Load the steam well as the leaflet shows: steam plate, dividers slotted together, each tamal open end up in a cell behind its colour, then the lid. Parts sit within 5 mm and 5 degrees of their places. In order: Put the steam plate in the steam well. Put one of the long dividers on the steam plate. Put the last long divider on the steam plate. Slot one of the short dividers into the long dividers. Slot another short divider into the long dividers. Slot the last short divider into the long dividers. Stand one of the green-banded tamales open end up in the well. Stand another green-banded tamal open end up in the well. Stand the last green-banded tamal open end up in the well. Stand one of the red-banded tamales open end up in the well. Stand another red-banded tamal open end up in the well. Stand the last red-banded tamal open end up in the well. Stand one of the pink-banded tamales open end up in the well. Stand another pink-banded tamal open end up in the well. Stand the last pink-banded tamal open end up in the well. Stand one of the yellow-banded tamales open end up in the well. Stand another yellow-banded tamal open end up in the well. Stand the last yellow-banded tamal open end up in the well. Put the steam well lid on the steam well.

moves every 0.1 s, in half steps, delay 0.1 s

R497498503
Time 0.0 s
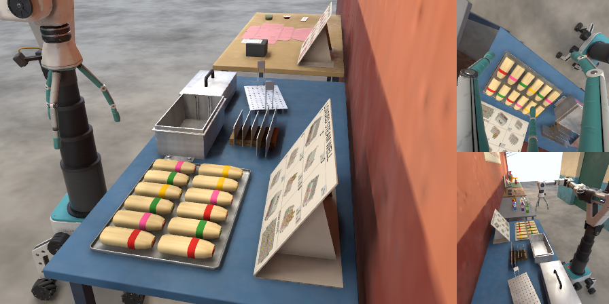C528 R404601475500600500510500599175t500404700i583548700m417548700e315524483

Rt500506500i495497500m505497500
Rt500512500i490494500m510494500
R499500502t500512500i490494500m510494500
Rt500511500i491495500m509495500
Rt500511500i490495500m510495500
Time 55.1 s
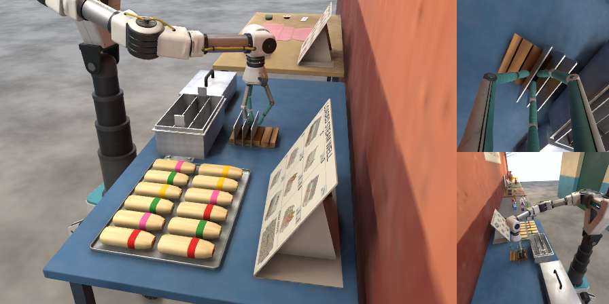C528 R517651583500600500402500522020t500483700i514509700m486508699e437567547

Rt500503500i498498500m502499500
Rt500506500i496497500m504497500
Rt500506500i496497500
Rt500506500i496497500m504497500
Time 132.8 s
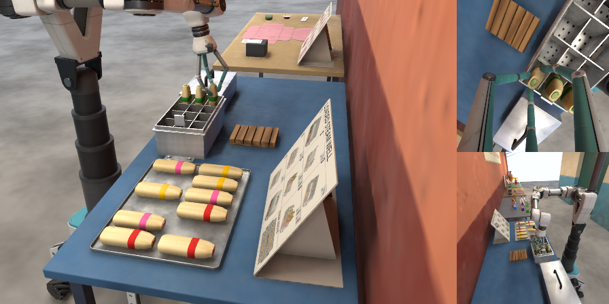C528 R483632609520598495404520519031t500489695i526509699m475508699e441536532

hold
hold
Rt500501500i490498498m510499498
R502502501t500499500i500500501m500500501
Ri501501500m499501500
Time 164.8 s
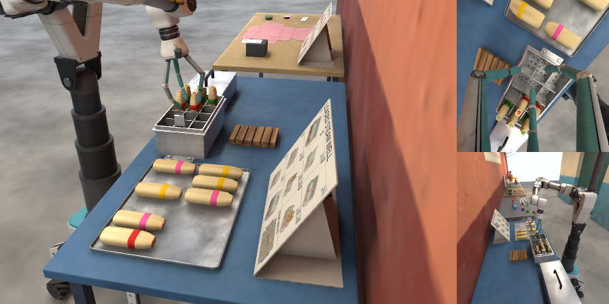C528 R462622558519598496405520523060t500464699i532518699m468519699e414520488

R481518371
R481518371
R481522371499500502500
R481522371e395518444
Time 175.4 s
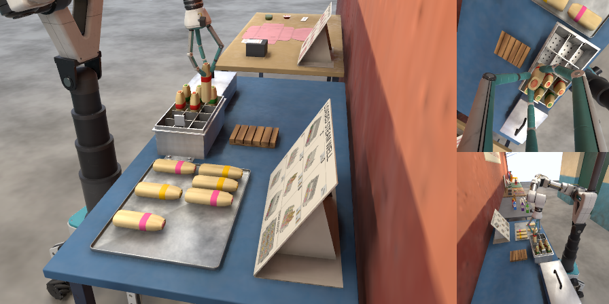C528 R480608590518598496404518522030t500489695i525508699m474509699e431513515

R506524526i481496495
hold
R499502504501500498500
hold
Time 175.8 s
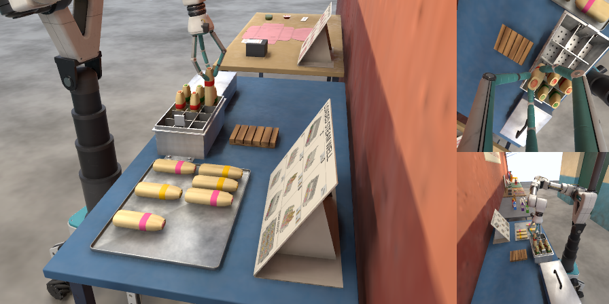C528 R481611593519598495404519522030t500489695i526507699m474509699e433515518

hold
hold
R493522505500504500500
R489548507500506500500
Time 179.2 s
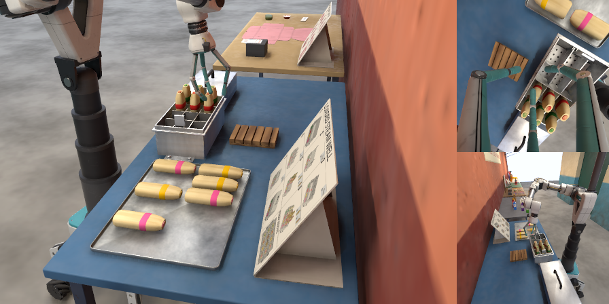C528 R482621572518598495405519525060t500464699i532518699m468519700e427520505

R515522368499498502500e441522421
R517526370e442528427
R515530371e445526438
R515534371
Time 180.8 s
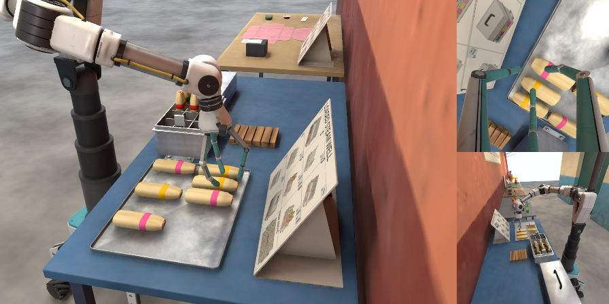C528 R493648488517599497404517522060t500464699i532518699m468519700e400541475

hold
hold
hold
hold
R499504502
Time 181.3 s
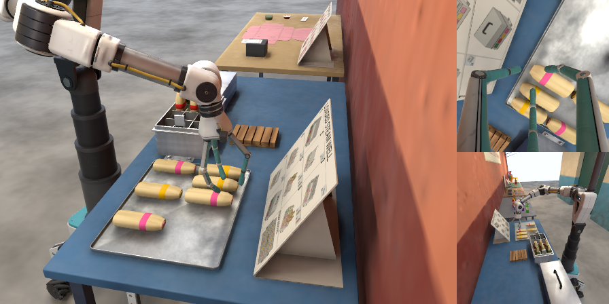C528 R493649485517598497404517522060t500464699i532518699m468519700e399543474

R496514502497500500500
R496530502
R496540502
R496548502
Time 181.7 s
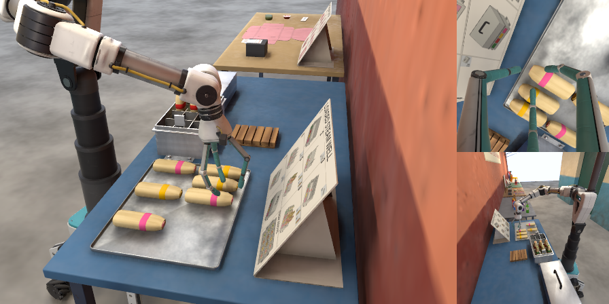C528 R493652484517598496404517522060t500464699i532518699m468519700e400544475

R496548502t500502500i498499500m502499500
R497540503t500505500i496498500m504497500
R497528503i496498500m504497500
R497514503t500500501i499500500m501500500
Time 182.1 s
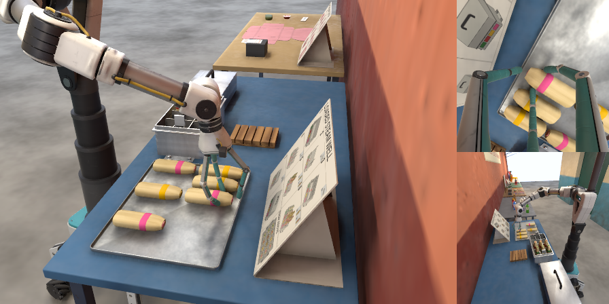C528 R493660484517598496404517522054t500468699i529516699m470517700e401549476

R499504502t500502499i495498499m505498499
Rt500507498i490495498m510495498
Ri490495498m510495498
Rt500506499i489495498m512495498
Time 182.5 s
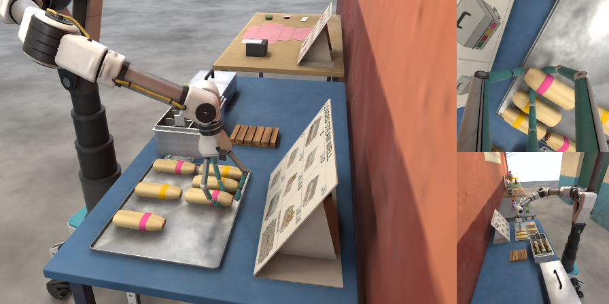C528 R492662484517598496404517522046t500473698i527514699m472514699e401550476

hold
Rt500495502i499502501m502502501
Rt500493502i498503500m503503500
Ri498503500
R497496503t500499500i497502500
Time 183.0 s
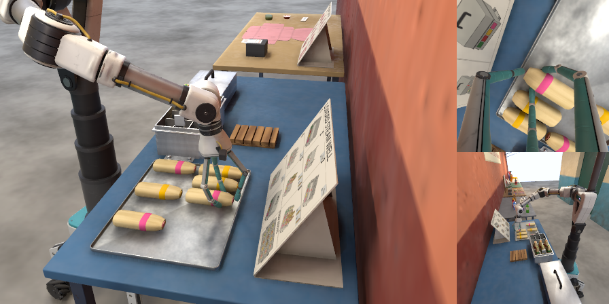C528 R493662484517598496404518522048t500471699i528514700m472514700e401550476

R497484503i496501500m504502500
R497466503t500501500i495501500m505501500
R500446503
R500432503i494499499m506499499
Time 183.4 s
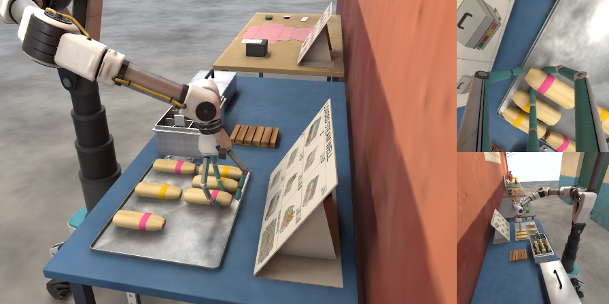C528 R492660484517598495404517522051t500470699i528517700m472517700e401549476

R492426506
R477424509i494498499m506498498e476454482
R454430514i493498499m507498498
R432438518m507497498
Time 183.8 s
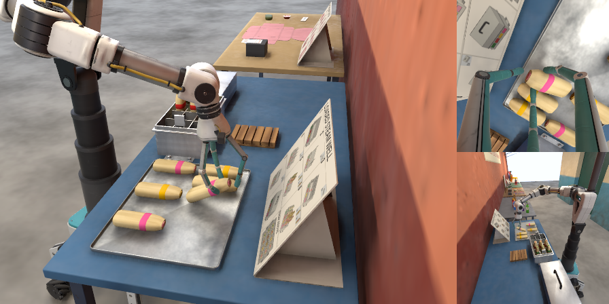C528 R491649485517598495404518522050t500470699i528517700m473517700e398542474

R419456521i493497498
R418470522i492497498
R426484519m507498499
R439492516t500503500i496500499m503500499
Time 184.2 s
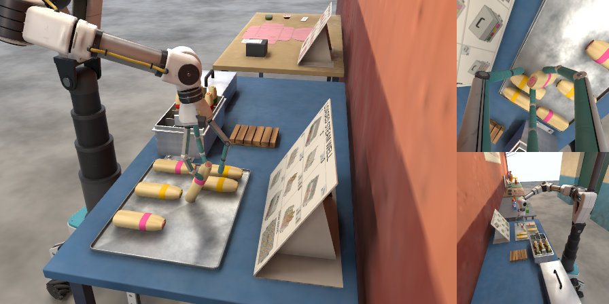C528 R480641487518598495404518522048t500470699i527515700m473515699e387535468

R461498512t500505500i498500500m501501500
Rt500505500i499501500m501501500
R497498503t500505500m501501500
Rt500501499i496499499m503499499
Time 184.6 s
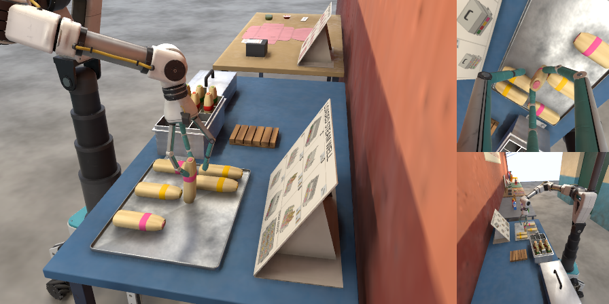C528 R472640489517598495404518522046t500475699i527515700m472515699e382534466

Rt500504498i491495498m509496498
Rt500506498i488494497m512494497
hold
hold
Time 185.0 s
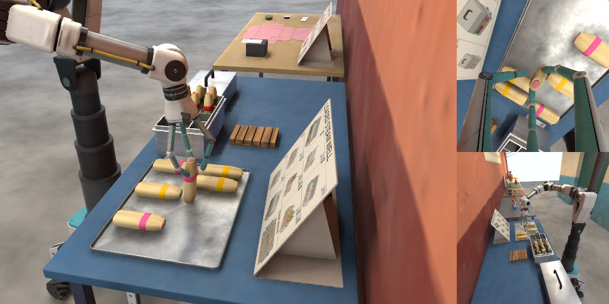C528 R472640489517598496404517522039t500481698i527512699m473513699e382534466

hold
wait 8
R499484504t500502499i487496497m513496497
R499468504t500506498i481493495m519493495
R497452510t500506498i480493494m519493495
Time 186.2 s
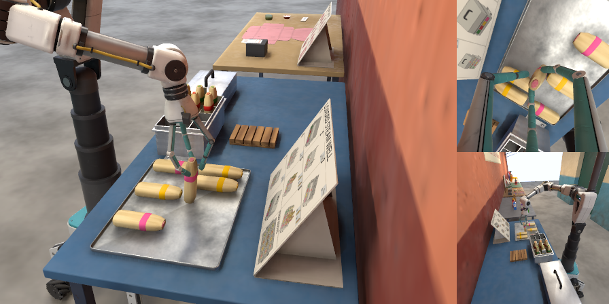C528 R472639489517598496404517522035t500485696i526511699m473511699e382534466

R492442522m519494495
R484430547i481495495e490466499
R480416570e495454503
R471410589
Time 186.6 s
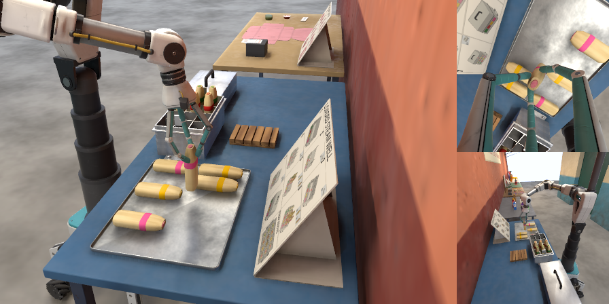C528 R471630493517598495404518522031t500489695i525508698m474509698e380530465

R468410602
R464414606
R463418611
R463424614
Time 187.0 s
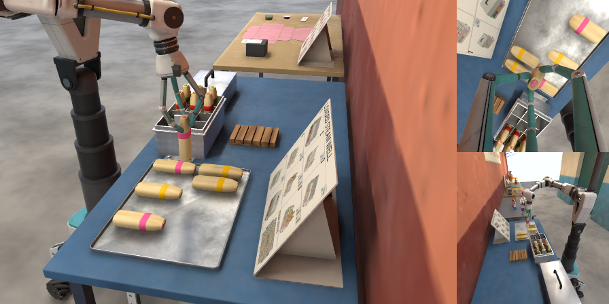C528 R466615509518598495404518522030t500489695i525507698m474509698e380521467

R464430616e524452521
R463436621
R461442622
R459454625500500500500
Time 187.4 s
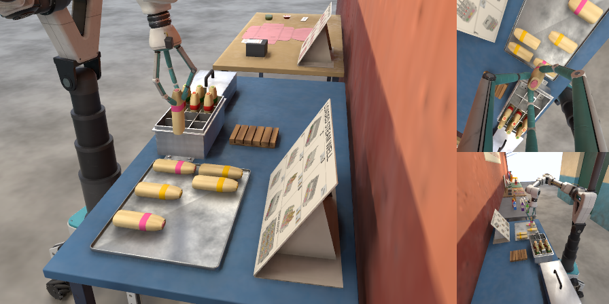C528 R459603531517598495404518522030t500489695i525507698m474509698e387511472

R459466628
R456488628
R459510625e572480554
R463540611e575496554
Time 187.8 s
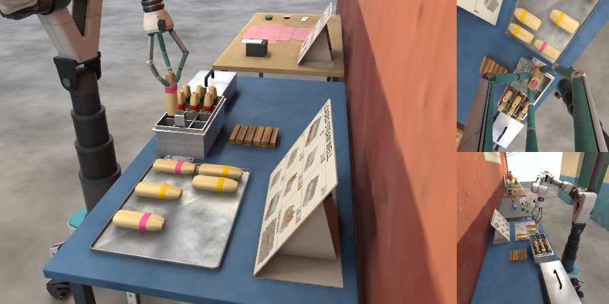C528 R453599550518598495404519522030t500489695i525507698m474509698e395507478

R472560592503500500500e571512550
R479564564
R486552538
R492530519
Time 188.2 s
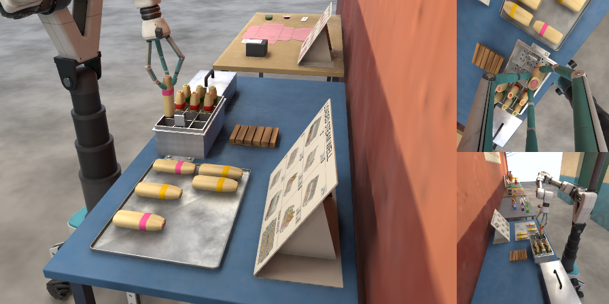C528 R449609564518598496404518522030t500489695i525507698m474509698e408507488

hold
hold
hold
R493522502500504500500
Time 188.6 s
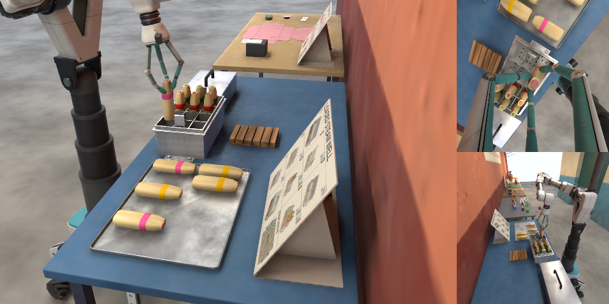C528 R448611565518598496404518522030t500489695i525507698m474509699e411509489

R487550502498506499500
R487582502
R492596503e529554509
R497592503500502500500e526554509
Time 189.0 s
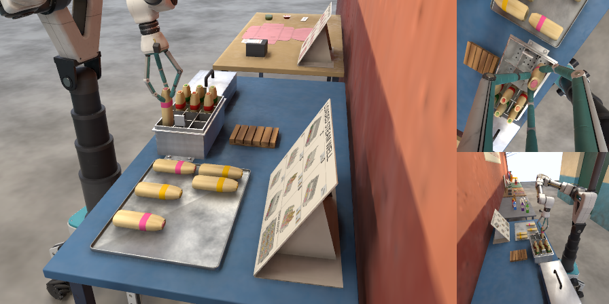C528 R447620565518598495405519524030t500489695i525507698m474509699e413513490

R497576503
R500552503
R497530503
hold
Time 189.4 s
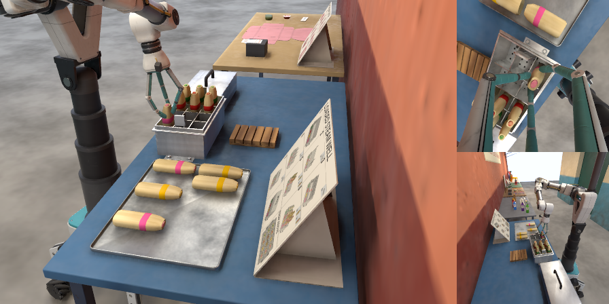C528 R446633565518598495405519525030t500489695i525507698m474509699e418521492

R497504503
hold
R500502503i480497495
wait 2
Ri490499498m510498498
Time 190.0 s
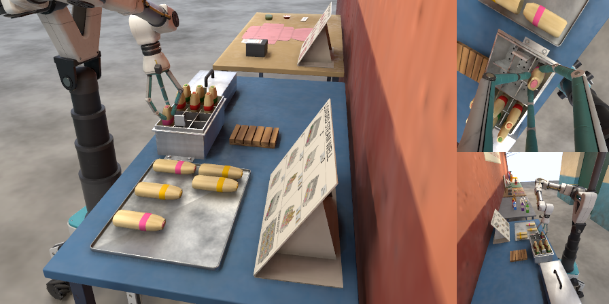C528 R446634565518598495405519525031t500489695i526507698m474508698e418522492

R503502503i500500501m500500501
Rt500499500i501500500m499501500
Rt500498500i501501500m499501500
Rt500497500i501502499m499501499
Rt500497500i501502500m498502500
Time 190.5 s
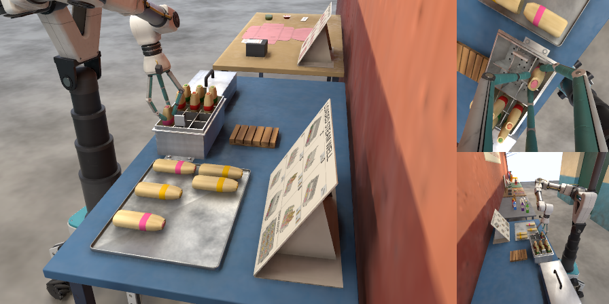C528 R447634565518598495405519525035t500488695i528507698m471509698e418522492

R500498503t500485503i506508501m493507501
R500496503t500483503i506511501m494508501
R500484503t500486503i503508501m498506501
R499468502t500493501i500503500
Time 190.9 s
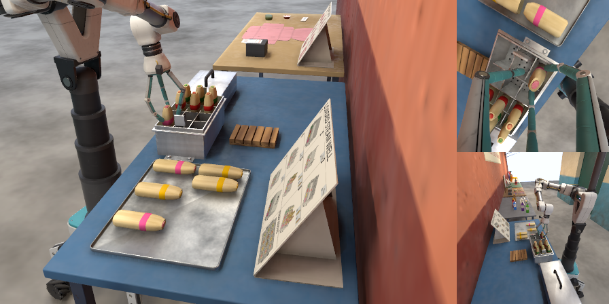C528 R447634565518598495405519525057t500471698i534517699m466517699e418522492

R499448502t500495501i499500500m501501500
R498434496i498500500m502500500
R500434476e457460471
R499446452t500499500e438464455
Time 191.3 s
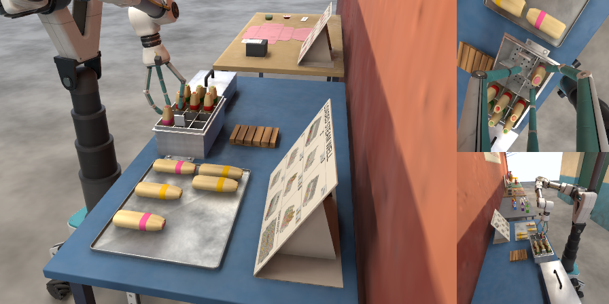C528 R447626565518598495405519525060t500465699i532518699m467518699e416518490

R502464418499498502500
R503480392
R502496375
R501506369e382518420
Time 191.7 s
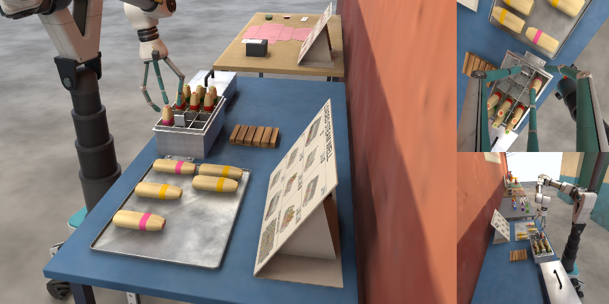C528 R447620551518598495405518524060t500464699i532518699m468518699e404514481

R501516369e387522432
R503520371e391522443
R504528372500498500500
R504530372
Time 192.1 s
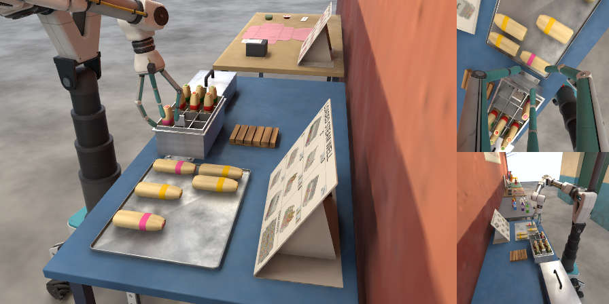C528 R448623528518598496405518524060t500464699i532518699m468518699e385517470

R503534374
R502536375e424534475
R503540376e435528481
R503542376497498500500e441530483
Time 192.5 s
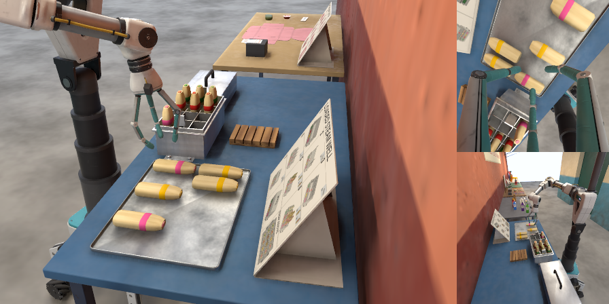C528 R448629506517598496404518523060t500464699i532518699m468518699e370523463

R502546378
R502546378e446554486
R502548378
R500550379500500500500
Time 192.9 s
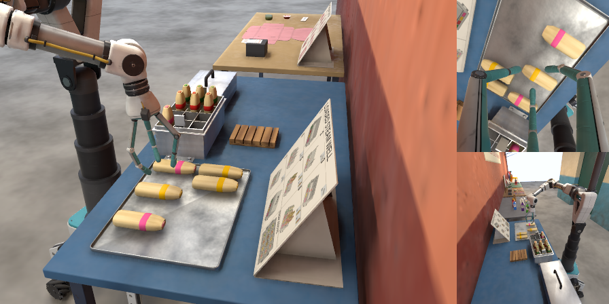C528 R449637485517598496404517522060t500464699i532518699m468518699e361529461

R502550384
R502548393
R502538418
R501526443
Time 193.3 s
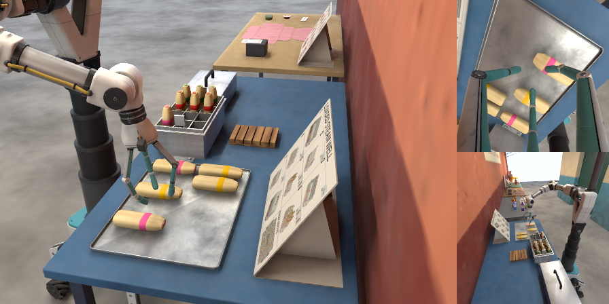C528 R449646466516599497404517522060t500464699i532518699m468518699e357536460

R501512472
R499504489
hold
hold
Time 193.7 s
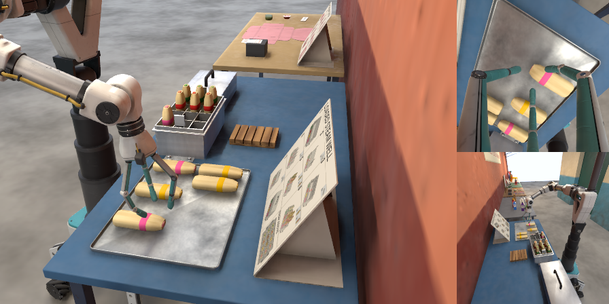C528 R449649460517599496404517522060t500464699i532518699m468518699e357538460

hold
R499504504
R499514504
R497530503
R497542503
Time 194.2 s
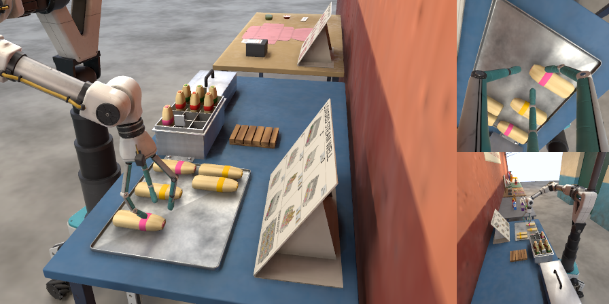C528 R449650460517598496404517522060t500464699i532518699m468518699e357538460

R496550502
R497548503t500502500i498499500m503499500e514518502
R497540503t500505500i496497500m504498500
R500528503m504498500
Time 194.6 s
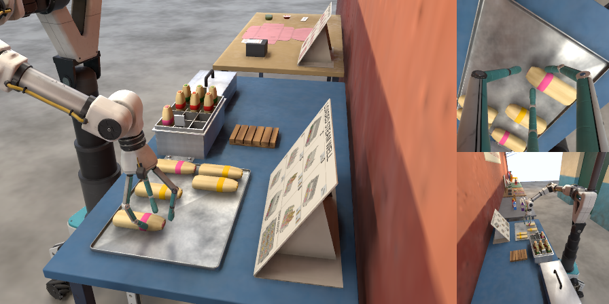C528 R449659460517599496404517522057t500465699i531518699m470517699e359541460

Rt500504500i496498500m501500500
R497506503t500502499i496498499m505498499
Rt500506499i491495498m510495498
Rt500506499i490495498m511494498
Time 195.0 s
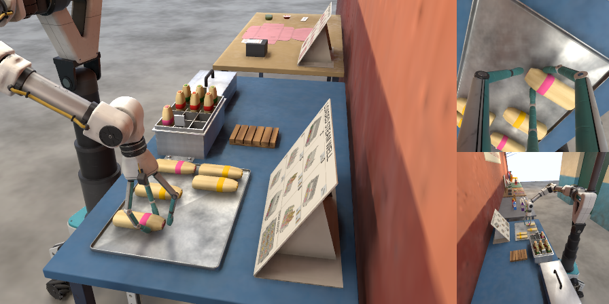C528 R449662460517598496404517522049t500470699i528515699m472515699e361542461

Rt500506499i489495498m511495498
Rt500496501i498502500m502502500
Ri498503501m502503501
Ri498503501
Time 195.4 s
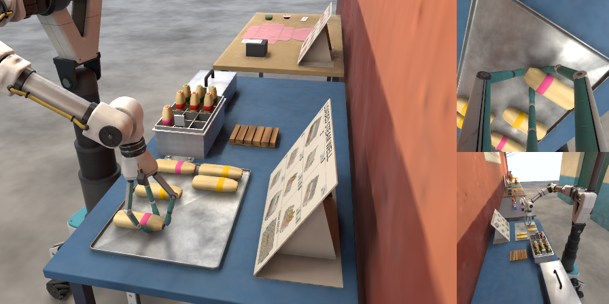C528 R449662460517598496404517522046t500473699i528513699m472514699e361543461

Ri497502500m503502500
R497496503i496502500m504501500
R497482503
R500466503i495502499
R502446504i495501499m505501499
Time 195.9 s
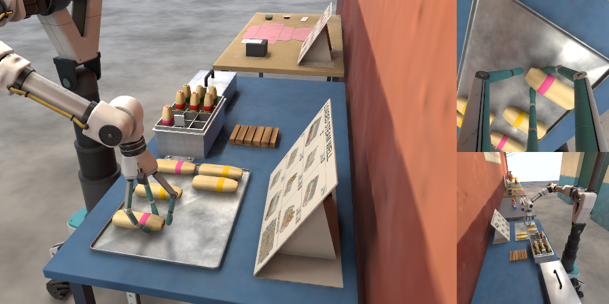C528 R449661460517599496404517522050t500471699i528516700m472516701e361542460

R502432504i495499499m506499498
R490426505i494499499
R477424509i494498499
R451430514m506498499
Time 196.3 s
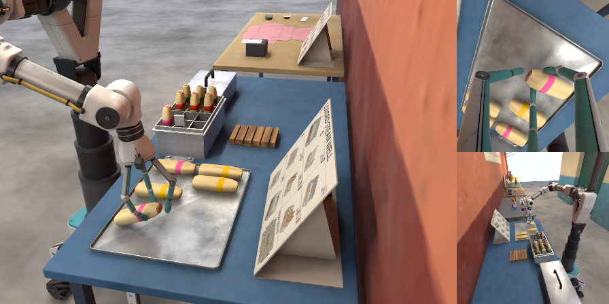C528 R448650460517598496404518522050t500471699i527517700m473516700e357539460

R428440520i493497499
R411456524
R405470524m507498498
R414484524i493498498e413502507
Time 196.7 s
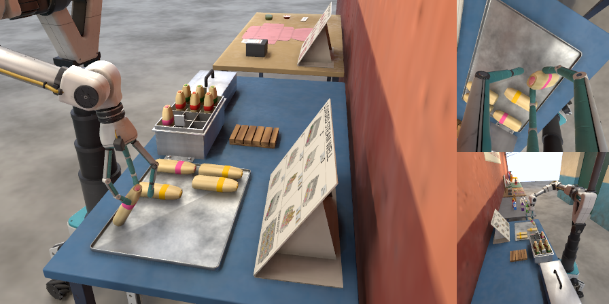C528 R437641463518598496404518522048t500471699i527515700m473515700e344536460

R428492520e428504507
R454498514m508499499e456502505
Ri493500499e479504503
hold
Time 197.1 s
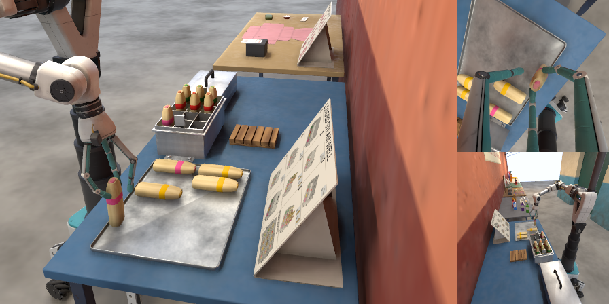C528 R426640465517598496404518522047t500471699i527514699m473514699e331536461

hold
Rt500496500i495502499m506501499
Rt500493500i500505499m502504499
Rt500494500i500506499m501504499
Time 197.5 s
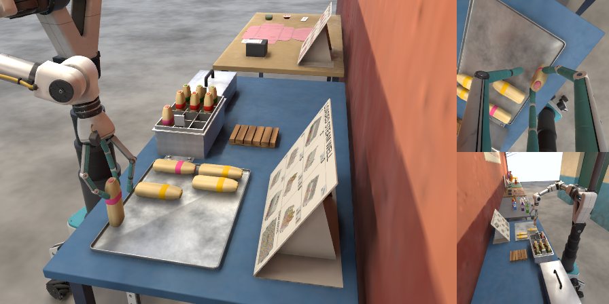C528 R425640465517598496404517522050t500468699i527515699m473515699e330536461

Ri501504499m500503499
Ri501502500m499502500
Ri502501500m499502500
Ri502501501m498501501
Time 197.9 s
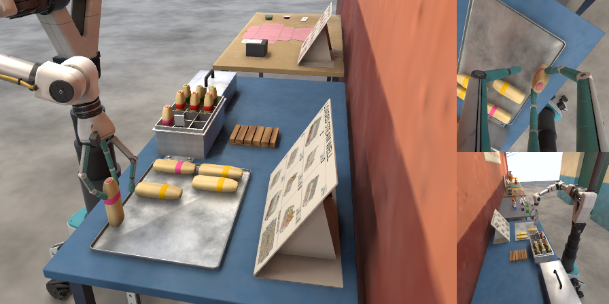C528 R425640465517598496404517522058t500464699i529520698m472519698e330536461

R495492503500508506500i502499501m498500501
R490486505504516511500i502498501m497499501
R486480507505526515500
R486478507507532519500t500502500i498498500m502497500
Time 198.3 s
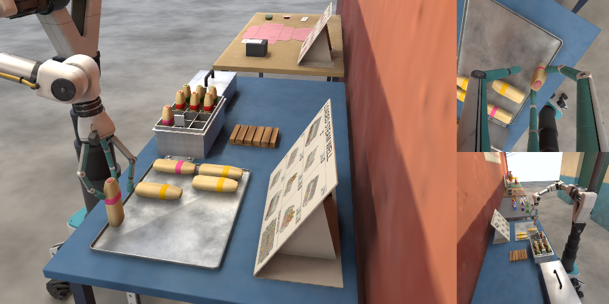C528 R424639465513599496405514528060t500464699i532519700m469519700e331536461

R489484507506534521500i497498499m503497499
R494492508505536522500t500508499i490494498m510494498
R499500507503536524500t500501500i499500500m501500500
R502506507503536524500t500506499i494496499m507497499e564490496
